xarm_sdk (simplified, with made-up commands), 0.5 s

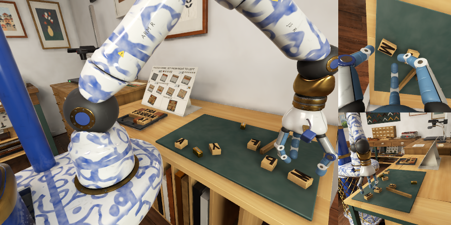R 445 -323 71, 1 0 -100, 28 96 0, 44, tips 0 -58 147, 14 8 147, -14 8 147. Base. Camera -40 -371 372, 62 70 -36, 73 -68 -7
arm.set_servo_cartesian([444.6, -323.2, 71.4, 179.8, 0.3, 163.8])
arm.set_gripper_position(260)
arm.move_thumb(0.0, -57.8, 146.6)
arm.move_index(13.6, 7.9, 147.0)
arm.move_middle(-13.6, 7.8, 146.7)
base.move(0.0, 0.0, 0.0)

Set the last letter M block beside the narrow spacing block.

arm.set_servo_cartesian([442.7, -323.1, 56.0, 179.9, 0.4, 164.3])
arm.set_gripper_position(263)
arm.move_thumb(0.0, -57.9, 146.6)
arm.move_index(13.7, 7.4, 147.1)
arm.move_middle(-13.7, 7.9, 146.7)
base.move(0.1, -0.1, 0.0)
